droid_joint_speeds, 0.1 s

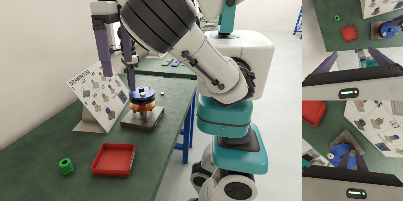R joints 98 20 -85 89 -82 98 -150, 467 -59 1022, 0 0 -100, 63 -78 0, 26. L joints 145 45 -106 96 131 -110 53, 366 238 1236, 0 0 -100, 0 -100 0, 128. Torso joints 367. Base. Camera 112 724 1394, 28 -84 -47, -96 -29 -5

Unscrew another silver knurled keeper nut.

[0.00, 0.00, 0.00, 0.00, 0.00, 0.00, 0.00, 0.69, 0.00, 0.00, 0.00, 0.00, 0.00, 0.00, 0.00, 0.00, 0.000, 0.000, 0.000, 0.00]
